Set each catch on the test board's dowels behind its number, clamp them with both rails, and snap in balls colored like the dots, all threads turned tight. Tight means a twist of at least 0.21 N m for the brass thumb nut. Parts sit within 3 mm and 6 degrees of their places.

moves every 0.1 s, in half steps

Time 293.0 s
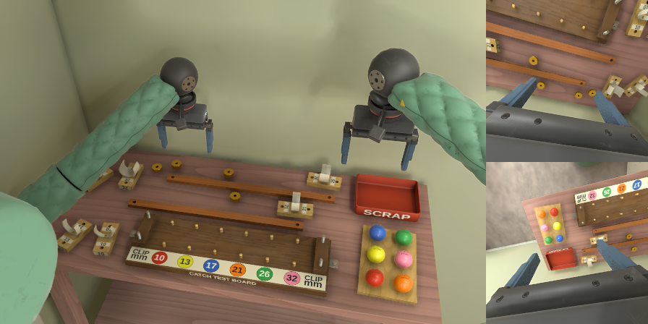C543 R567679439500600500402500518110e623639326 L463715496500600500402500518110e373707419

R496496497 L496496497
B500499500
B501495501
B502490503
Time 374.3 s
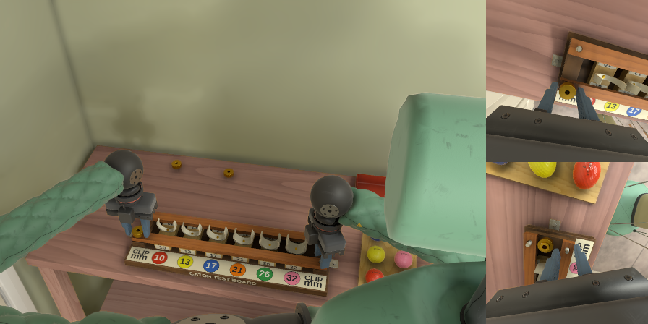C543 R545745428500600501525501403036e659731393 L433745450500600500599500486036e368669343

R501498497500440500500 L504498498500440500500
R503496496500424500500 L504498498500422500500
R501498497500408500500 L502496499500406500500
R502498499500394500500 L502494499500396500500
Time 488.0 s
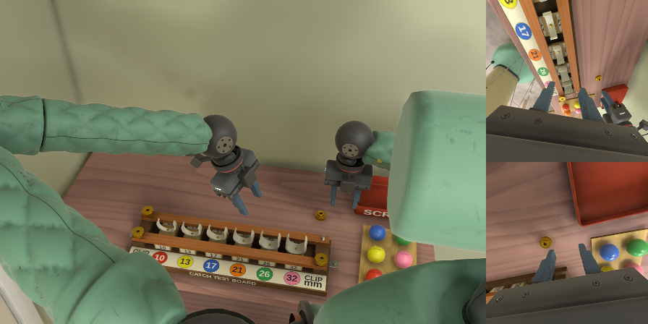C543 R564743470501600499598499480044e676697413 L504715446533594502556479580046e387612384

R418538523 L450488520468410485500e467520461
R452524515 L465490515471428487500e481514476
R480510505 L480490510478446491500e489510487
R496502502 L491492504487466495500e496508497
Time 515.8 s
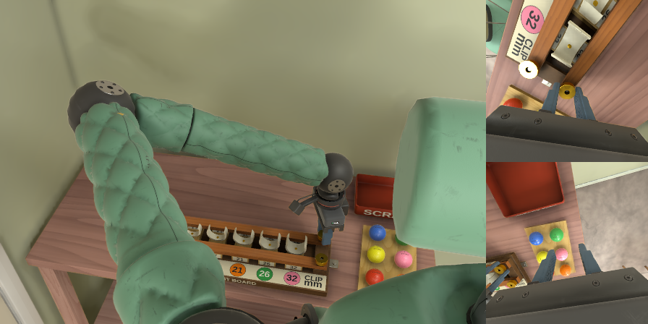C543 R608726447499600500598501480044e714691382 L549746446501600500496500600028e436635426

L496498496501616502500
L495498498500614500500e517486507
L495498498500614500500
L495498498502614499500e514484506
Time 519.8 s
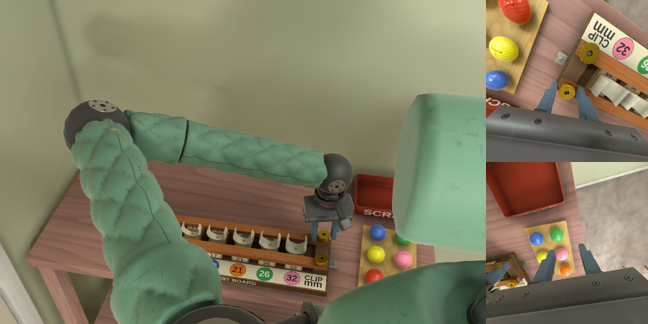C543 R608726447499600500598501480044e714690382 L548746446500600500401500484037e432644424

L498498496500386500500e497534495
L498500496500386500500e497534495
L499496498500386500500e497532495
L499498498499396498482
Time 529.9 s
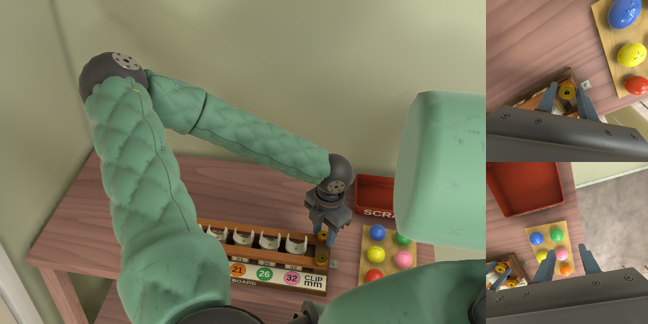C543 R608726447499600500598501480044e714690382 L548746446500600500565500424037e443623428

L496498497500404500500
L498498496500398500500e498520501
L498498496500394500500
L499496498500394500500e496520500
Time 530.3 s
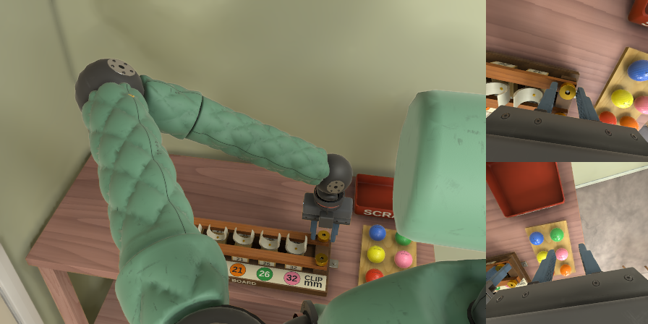C543 R607726447499600500598501480044e714690382 L548746445500600500599500490037e441626428

L499498498500394500500
L499498498500400500482e496520500
L498498496500438500500
L499496498500488500500
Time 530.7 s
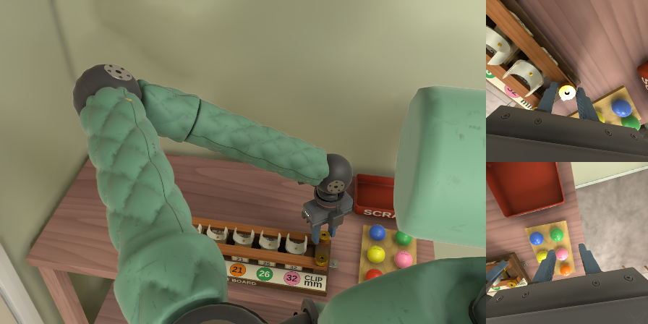C543 R608726447499600500598501480044e714689382 L548746445500600500589500545037e439628427

L498498496500542500500
L498494496500580500500
L496492497502600499500e511488504
L497494499502606499500e516484505
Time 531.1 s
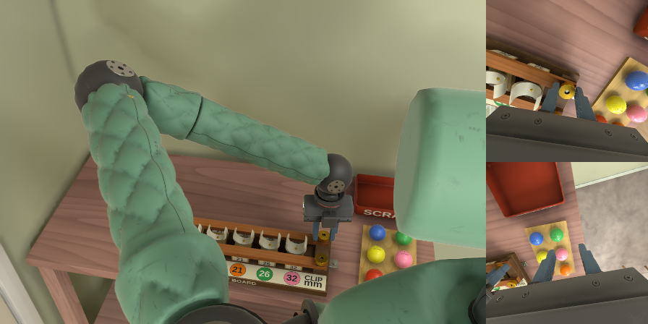C543 R608726447499600500598501480044e714690382 L548746445501600500599499488030e440626428

L496494497500608500500
L496494497500610500500e513494505
L496494497502608499500
L497496499502602499500e513492505
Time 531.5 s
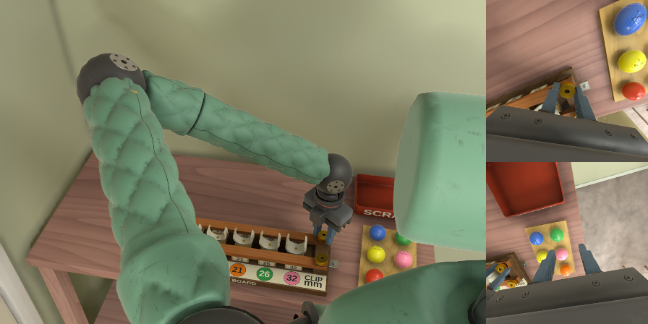C543 R607726447499600500598501480044e714690382 L548746445500600500561500421029e442623428

L497496499500564500500
L499496498
hold
hold
L499496498500502500511
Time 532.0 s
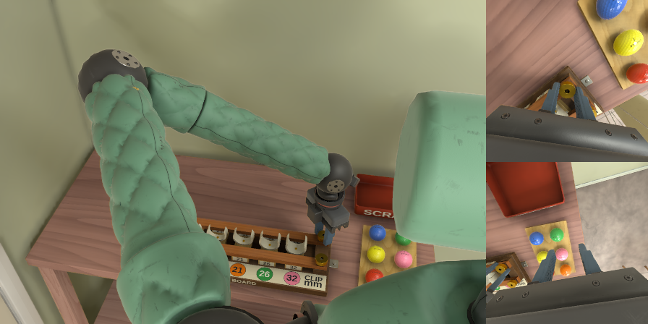C543 R607726447499600500598501480044e714690382 L548746445500600500545500411029e443621428

hold
hold
hold
hold
hold
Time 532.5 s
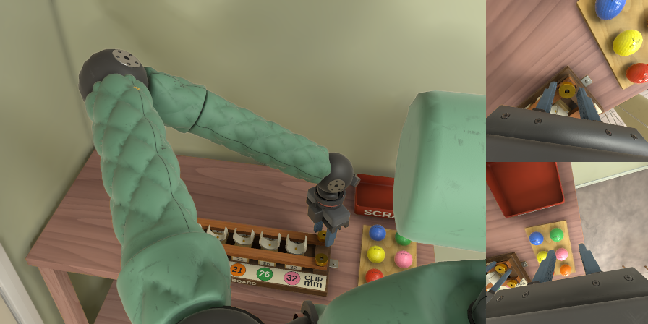C543 R608726447499600500598501480044e714690382 L548745445500600500544500410040e443621428

R493498495501498497500 L496492497
R488502488501494497500 L498480496
R469514473500486500500 L497458499
R445528452500474500500 L496430500
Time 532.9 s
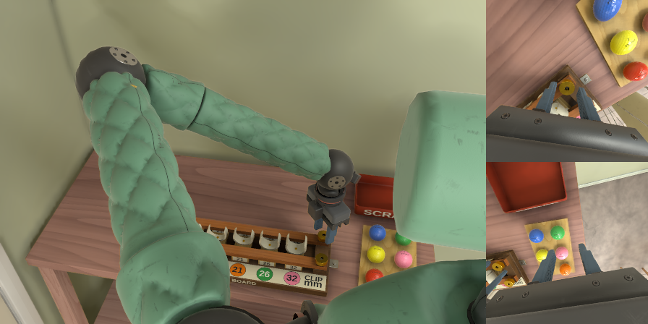C543 R605728445500600500599500485044e713691383 L548741446500600500544500410040e442619428

R421544430500462500509 L479418502500494500500e476456483
R402554415500454500500 L454426507500488500500e458456474
R401556413500454500500 L424450518500480500500
R411548424500460500500 L398476524500472500500
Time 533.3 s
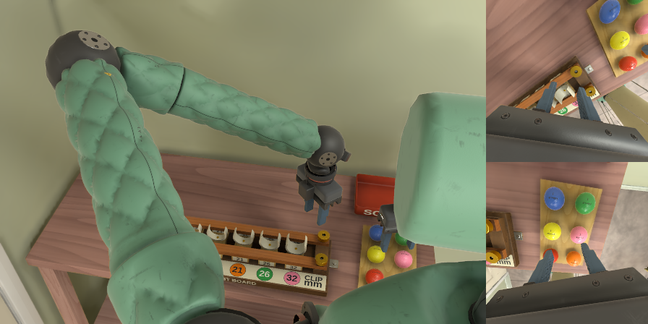C543 R586739429500600500599500516053e703702387 L539727448500600500552500414040e432609421

R431536443500468500500 L381492530500466500500e413504451
R460520464500482500500 L377498532500464500500e420504451
R482508482500492500500 L375498531500464500500e420508446
L377500527500466500500e409542438
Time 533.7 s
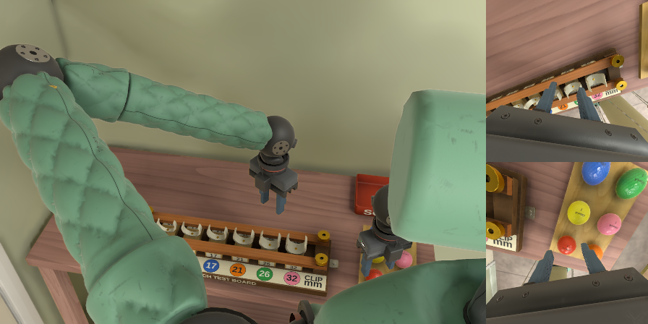C543 R576745420500600500595500531053e696707389 L516726454501600500570499428040e412609409

L375498531501466502510e413552436
L375498531501464502500e428534440
L373496532500464500500e440514443
L378500529500466500500e454512452
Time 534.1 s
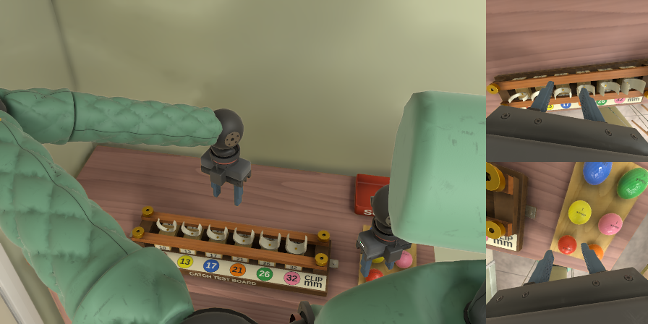C543 R576745420500600500595500532053e696707389 L486726462501600500587499452050e394615394

L377498532501464502500e456514452
L377496532501464502500e452540448
L377496532500466500500
R501498497 L375498531500466500500
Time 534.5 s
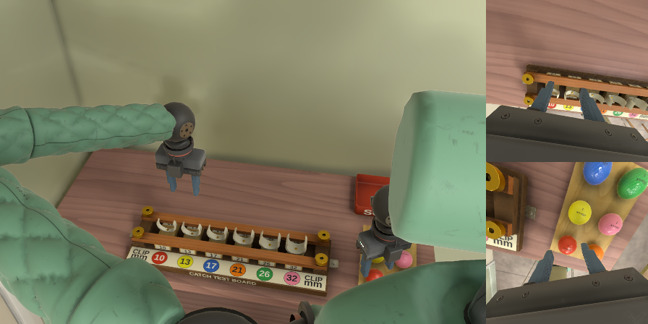C543 R576745420500600500595500532053e696707389 L462727468501600500596499473050e382621381

L376496533501464502500
L376498530501464502500e483510475
L381498530500466500500e490506485
L379496531500464500500e494512492
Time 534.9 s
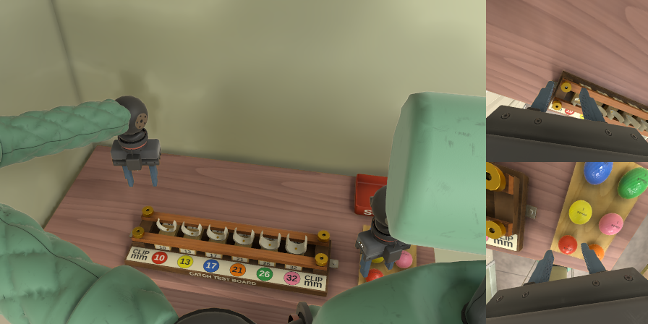C543 R575745420500600500595500532053e696707389 L432727477501600500600499503050e376623372

L379496531501464502500e497514499
L379496531501466502500e500510500
L386496527501468502500e504510509
L401496525501472502500
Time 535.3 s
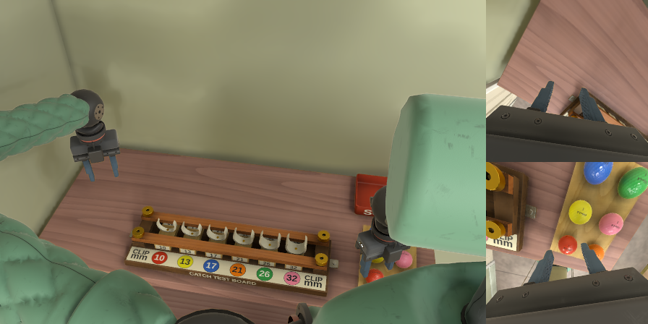C543 R575745420500600500595500532053e696707389 L406727484501600500596499528050e374625368

L428494518501478502500
L460496509501488502500
L484494504501494502500
hold
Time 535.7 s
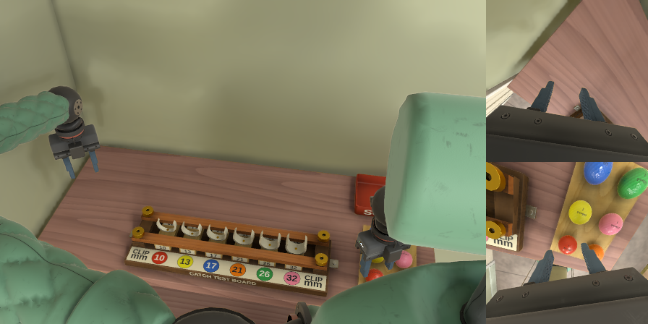C543 R576745420500600500595500532053e697707389 L395727487501600500592499539050e374626368

hold
hold
L501496497
hold
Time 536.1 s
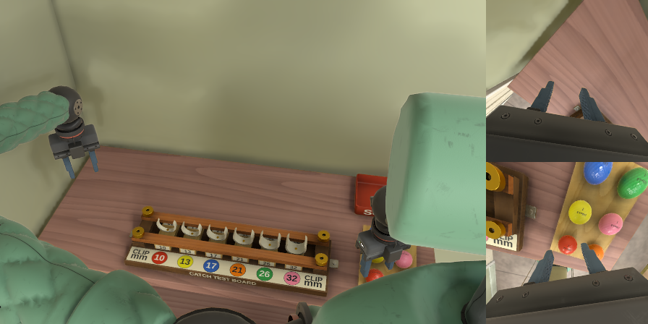C543 R576745420500600500595500532053e697707389 L394727487500600500592500539050e374626368

hold
R506498499 L505494497
hold
hold
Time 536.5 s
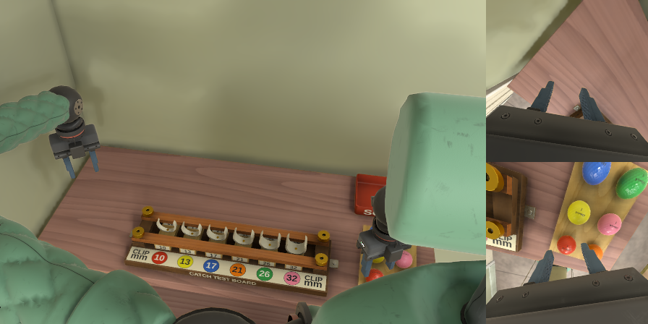C543 R576745420500600500595500532053e697707389 L395727486500600500592500539050e374626368

hold
R503506496
R503516496499498503500
R503530496
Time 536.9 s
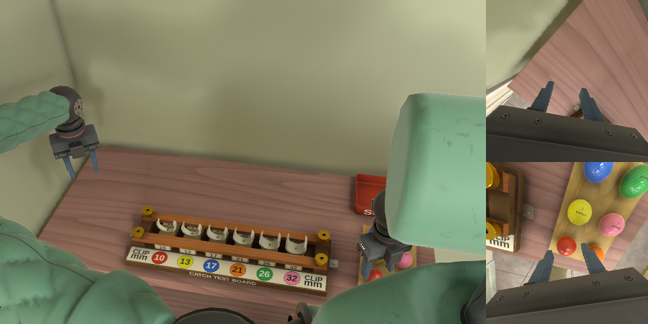C543 R576747420499600500595501532053e697707388 L395727487500600500592500539050e374626368

R502536499 L504496498
R501532497
R501522497
R502510499
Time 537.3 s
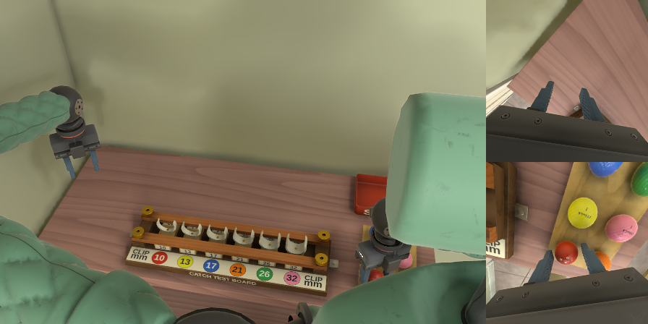C543 R576754420499600500595501532053e698709386 L395727487500600500592500539050e374626368

R502502499
hold
R503498496500500500479
hold
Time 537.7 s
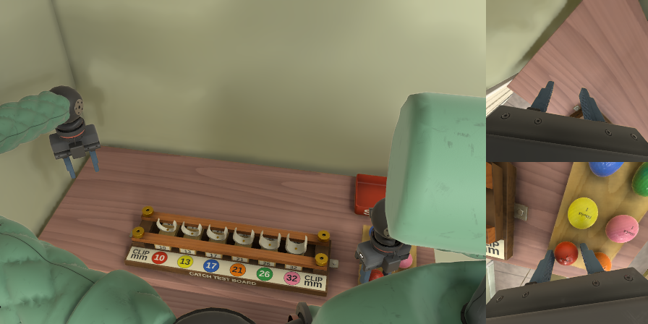C543 R576754420499600500595501532042e698709385 L395727487500600500592500539050e374626368

hold
hold
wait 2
R502486499
R499468498
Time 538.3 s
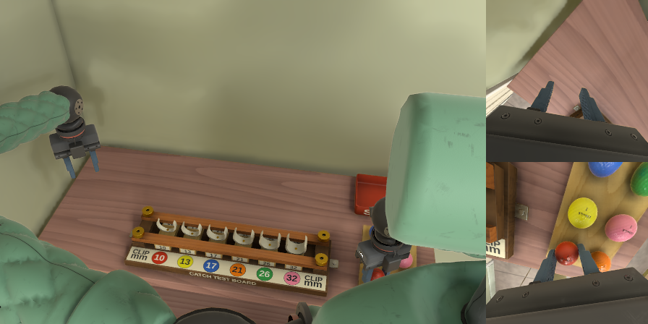C543 R576752420499600500595501532041e698709386 L395727487500600500592500539050e374626368

R486438503500496500500
R468418507500492500500
R435416517500484500500
R403434526500476500500
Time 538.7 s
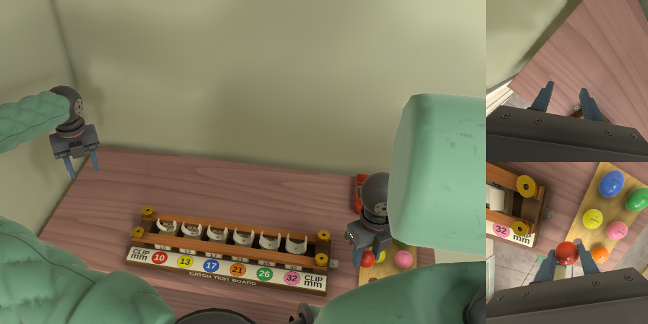C543 R566737423499600500591501541041e690707395 L395727486500600500592500539050e374626368

R384462531500472500500
R376484533500470500500
R372494534503470501500
R372496534503470501500
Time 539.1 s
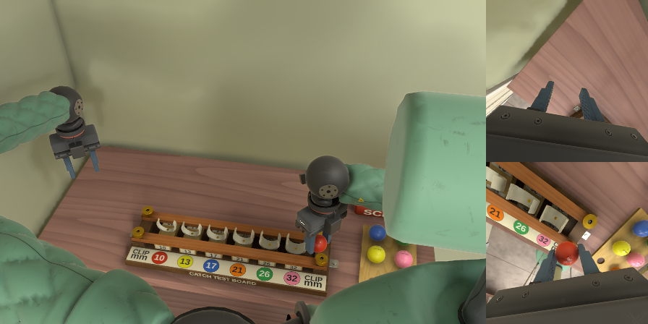C543 R538734431500600500580500560041e663708412 L395727487500600500592500539050e374626368

R376498533501470502500
R376498533501470502500
R372496534501468502500
R370496535501468502500
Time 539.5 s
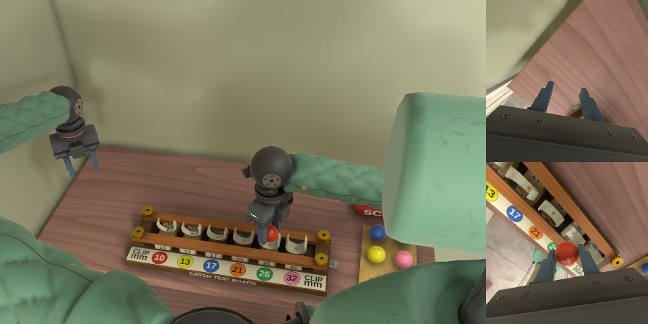C543 R511734439500600499564500577041e637704424 L395727487500600500592500539050e374626368

R374498534501470502500
R374496534501470502500
R374496534501470502500
R374496534503470501500e366470508
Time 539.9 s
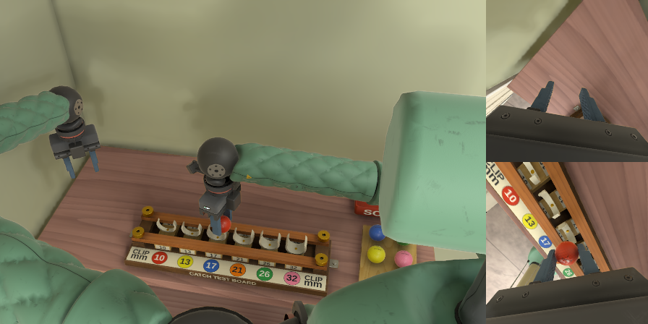C543 R486734445501600499548501588041e610697430 L395727487500600500592500539050e374626368

R373496536504468503500
R375498535502468504500
R388496531501472502500
R408498526501478502500
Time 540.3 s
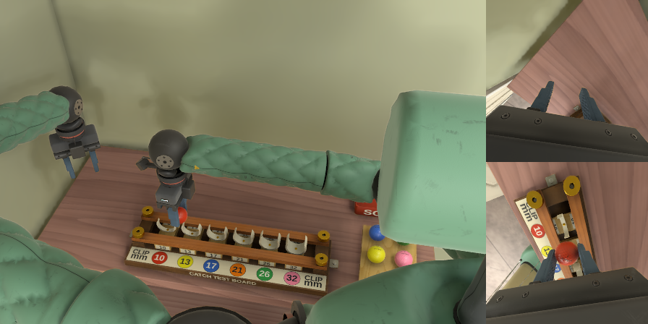C543 R456734454501600499524501597041e584689430 L395727487500600500592500539050e374625368

R439502517502486504500
R473510509501492502500
R494514505
R500514500
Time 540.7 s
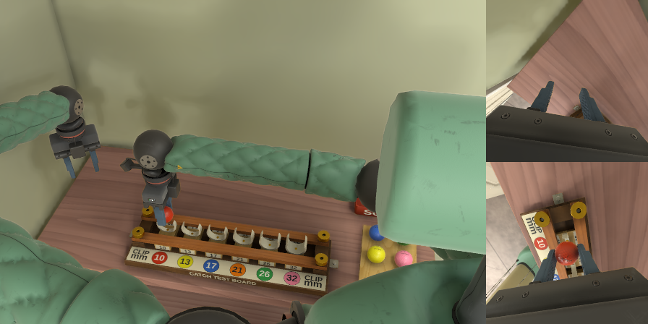C543 R450736456500600500519500598041e575686429 L395727487500600500592500539050e374625368

R504510498
hold
hold
hold
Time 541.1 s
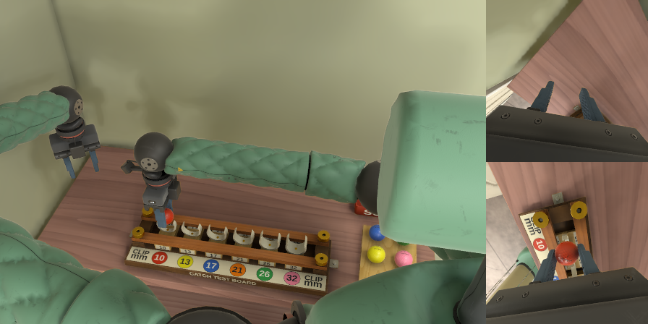C543 R450738456500600500519500598041e575687429 L395727487500600500592499539050e374625368

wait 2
R502496499
hold
R502500499
R504506498503500501500
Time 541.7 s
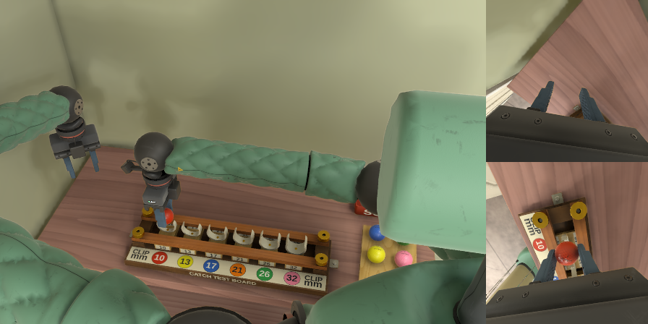C543 R450738456500600500519500598041e575687429 L395727487500600500592500539050e374625368

R504512498
R504516498e480514487
R504520498
R503526496
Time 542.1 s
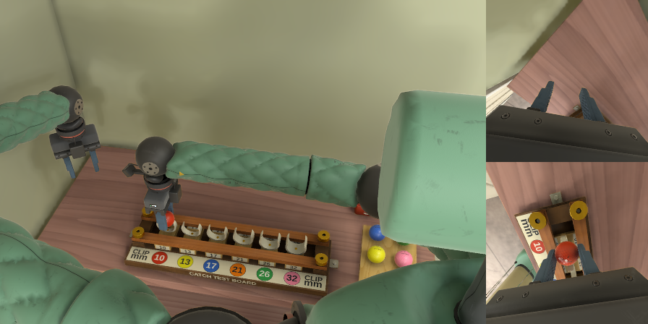C543 R450741456499600501519499598041e575689428 L395727487500600501592500539050e374625368

R502528499
R502526499
R502518499
hold
